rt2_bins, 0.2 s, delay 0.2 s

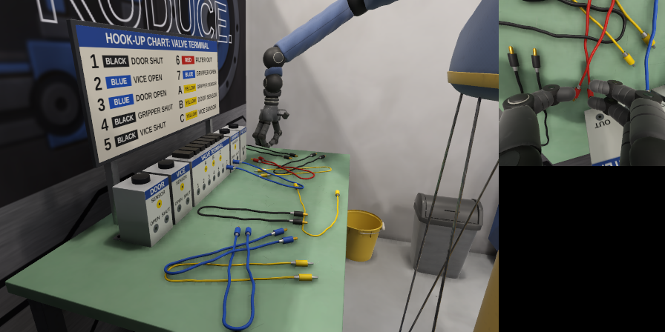R 550 -673 926, 6 4 -100, 68 73 7, 20, tips 0 -22 158, 15 21 160, -15 21 160. Base. Camera 674 595 1287, -3 -94 -33, -100 3 0

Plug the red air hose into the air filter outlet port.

0 128 129 115 128 127 129 220 128 125 130 128 132 129 128 131 129 128 128 128
